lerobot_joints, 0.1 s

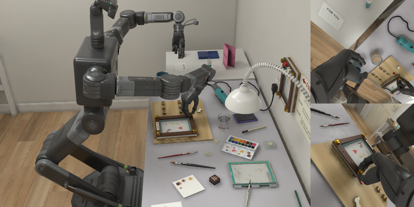R joints 87 -6 -98 49 105 -112 -151, 459 3 55, 0 0 -100, -88 -47 0, 12, tips 15 33 124, 24 60 126, 6 60 125, -10 43 55, -22 42 51. L joints 116 79 -109 87 119 -90 92, 421 401 202, -9 -88 -47, -5 -46 88, 23, tips 15 -27 124, 24 -66 125, 6 -66 125, -10 -40 66, -21 -39 59. Torso joints 232. Base. Camera 381 -1607 1117, -5 85 -53, 100 3 -5
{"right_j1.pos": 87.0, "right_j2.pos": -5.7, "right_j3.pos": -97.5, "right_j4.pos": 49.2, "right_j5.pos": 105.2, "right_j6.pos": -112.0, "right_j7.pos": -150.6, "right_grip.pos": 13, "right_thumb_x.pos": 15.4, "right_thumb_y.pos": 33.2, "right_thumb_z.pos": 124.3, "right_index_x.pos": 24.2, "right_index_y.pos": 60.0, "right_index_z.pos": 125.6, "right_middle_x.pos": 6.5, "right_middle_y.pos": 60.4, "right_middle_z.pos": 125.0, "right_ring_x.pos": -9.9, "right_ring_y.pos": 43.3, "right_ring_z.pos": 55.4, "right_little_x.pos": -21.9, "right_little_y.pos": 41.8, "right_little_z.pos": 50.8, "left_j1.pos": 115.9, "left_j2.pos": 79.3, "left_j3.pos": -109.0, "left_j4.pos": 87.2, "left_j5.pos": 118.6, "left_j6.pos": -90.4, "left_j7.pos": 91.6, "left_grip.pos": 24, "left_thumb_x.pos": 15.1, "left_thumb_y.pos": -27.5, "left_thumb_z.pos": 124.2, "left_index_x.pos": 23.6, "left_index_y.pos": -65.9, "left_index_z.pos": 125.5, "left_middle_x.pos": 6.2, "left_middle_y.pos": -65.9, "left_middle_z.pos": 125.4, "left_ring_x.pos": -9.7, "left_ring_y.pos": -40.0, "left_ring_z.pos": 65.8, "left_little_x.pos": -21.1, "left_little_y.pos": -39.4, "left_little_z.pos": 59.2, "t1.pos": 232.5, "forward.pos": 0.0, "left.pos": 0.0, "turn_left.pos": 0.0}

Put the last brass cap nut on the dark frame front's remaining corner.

{"right_j1.pos": 86.4, "right_j2.pos": -4.8, "right_j3.pos": -96.2, "right_j4.pos": 48.6, "right_j5.pos": 106.6, "right_j6.pos": -111.1, "right_j7.pos": -145.9, "right_grip.pos": 0, "right_thumb_x.pos": 16.2, "right_thumb_y.pos": 45.4, "right_thumb_z.pos": 120.9, "right_index_x.pos": 23.0, "right_index_y.pos": 52.2, "right_index_z.pos": 122.7, "right_middle_x.pos": 6.0, "right_middle_y.pos": 54.9, "right_middle_z.pos": 122.3, "right_ring_x.pos": -10.0, "right_ring_y.pos": 42.8, "right_ring_z.pos": 55.5, "right_little_x.pos": -21.5, "right_little_y.pos": 41.8, "right_little_z.pos": 50.8, "left_j1.pos": 115.9, "left_j2.pos": 79.2, "left_j3.pos": -109.0, "left_j4.pos": 87.2, "left_j5.pos": 118.6, "left_j6.pos": -90.4, "left_j7.pos": 91.6, "left_grip.pos": 24, "left_thumb_x.pos": 15.3, "left_thumb_y.pos": -27.1, "left_thumb_z.pos": 124.2, "left_index_x.pos": 23.6, "left_index_y.pos": -65.9, "left_index_z.pos": 125.5, "left_middle_x.pos": 6.2, "left_middle_y.pos": -66.0, "left_middle_z.pos": 125.5, "left_ring_x.pos": -9.7, "left_ring_y.pos": -40.0, "left_ring_z.pos": 65.8, "left_little_x.pos": -21.7, "left_little_y.pos": -39.5, "left_little_z.pos": 58.6, "t1.pos": 232.4, "forward.pos": 0.0, "left.pos": 0.0, "turn_left.pos": 0.0}
